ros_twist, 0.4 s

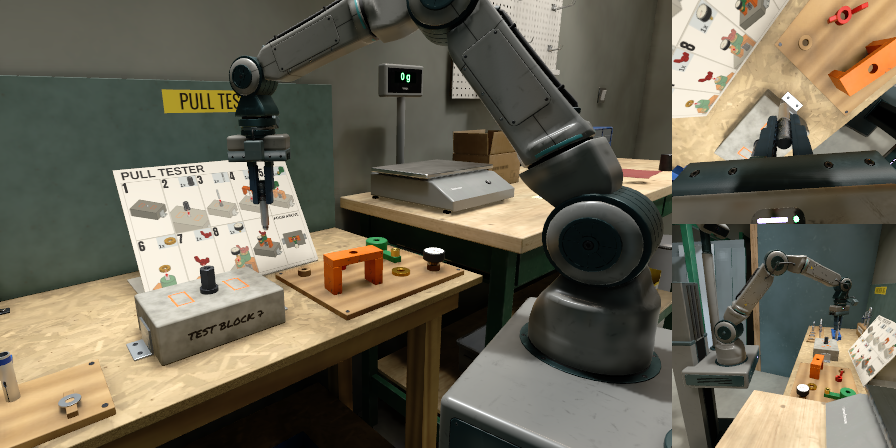R 619 83 202, 1 -1 -100, -82 -57 0, 15. Base. Camera -7 603 355, 62 -74 -25, -77 -64 -2

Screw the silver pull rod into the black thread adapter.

twist: {linear: {x: -0.017, y: 0.161, z: 0.048}, angular: {x: -0.02, y: 0.01, z: 1.73}}
gripper: {position: 0.001}
cmd_vel: {linear: {x: 0.000, y: 0.000}, angular: {z: 0.000}}
